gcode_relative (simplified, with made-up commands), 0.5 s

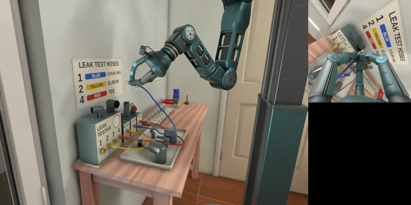R 428 227 1130, 82 -4 -58, 24 -88 41, 9, tips 0 -15 151, 8 4 149, -13 8 152. Base. Camera 147 839 1211, 30 -92 -24, -95 -31 1

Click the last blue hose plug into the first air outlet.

G91 G1 X10.8 Y40.8 Z-83.2 A-2.1 B2.4 C-3.4 S0.0
M100 (thumb) 0.0 2.2 -0.4
M100 (index) -3.1 -1.6 -1.3
M100 (middle) 2.5 -2.0 -1.3
